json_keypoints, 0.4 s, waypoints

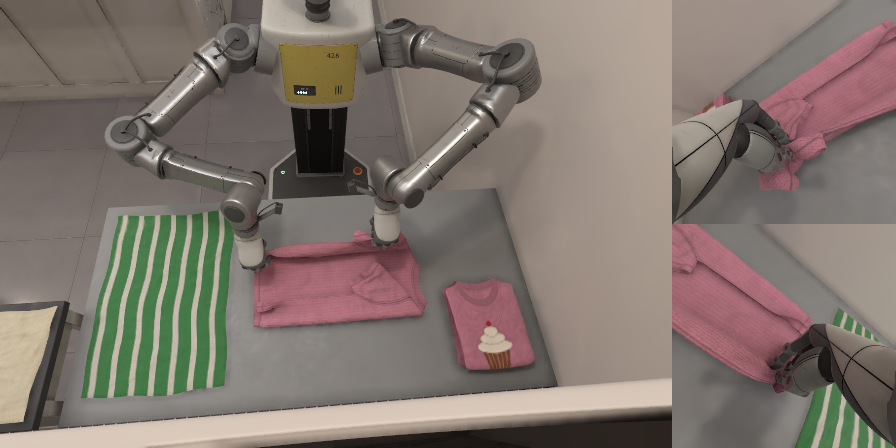R 621 -176 857, -30 -1 -95, 95 3 -30, 0, tips 19 52 131, 32 58 135, 7 59 135, -11 53 131. L 589 147 910, -26 -3 -97, -96 -12 26, 0, tips 19 -51 131, 24 -63 137, 5 -59 135, -11 -54 132. Base. Camera 1014 -6 1844, -44 4 -89, 4 100 3
{"right": {"points": [657.0, -174.6, 971.7, 611.1, -176.3, 860.4, 630.1, -175.6, 854.3], "thumb": [19.0, 51.6, 131.3], "index": [32.3, 58.3, 135.4], "middle": [6.5, 59.1, 135.1], "ring": [-11.1, 53.4, 131.4]}, "left": {"points": [620.6, 151.4, 1025.5, 579.8, 146.1, 912.3, 599.0, 148.5, 907.1], "thumb": [18.8, -50.5, 131.2], "index": [24.1, -62.8, 136.5], "middle": [5.4, -58.5, 134.9], "ring": [-11.1, -53.8, 131.7]}, "base": [0.0, 0.0, 0.000]}

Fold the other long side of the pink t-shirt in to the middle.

{"right": {"points": [673.5, -174.3, 971.0, 619.9, -176.3, 863.1, 639.1, -175.6, 855.6], "thumb": [22.0, 76.6, 117.8], "index": [21.3, 39.7, 126.6], "middle": [5.5, 48.1, 130.1], "ring": [-11.1, 52.8, 131.4]}, "left": {"points": [655.3, 149.8, 1028.9, 607.6, 146.3, 918.5, 626.5, 147.7, 912.0], "thumb": [20.8, -75.0, 118.0], "index": [21.0, -39.2, 125.9], "middle": [5.5, -49.2, 130.3], "ring": [-11.2, -54.2, 131.7]}, "base": [-0.1, 0.0, 0.000]}
